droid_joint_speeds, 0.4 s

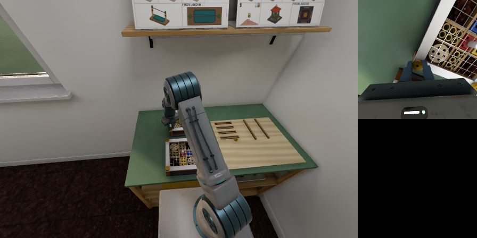R joints -24 43 -9 97 10 40 159, 576 161 95, 0 0 -100, 50 -87 0, 23. Torso joints 560. Base. Camera 4 145 773, 69 -5 -72, -7 -100 0

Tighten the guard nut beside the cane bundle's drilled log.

[0.00, 0.00, 0.00, 0.00, 0.01, 0.00, 0.02, 0.68, 0.000, 0.000, 0.000, 0.000]
